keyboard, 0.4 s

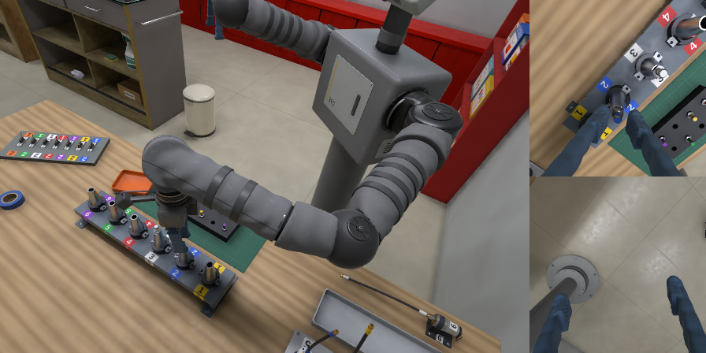R -146 409 1166, 0 100 0, -35 0 93, 124. L -131 605 377, 0 100 -1, -5 1 100, 23. Camera 762, 7 71 71, 99 -10 0

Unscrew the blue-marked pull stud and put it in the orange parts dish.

L> f1 e50
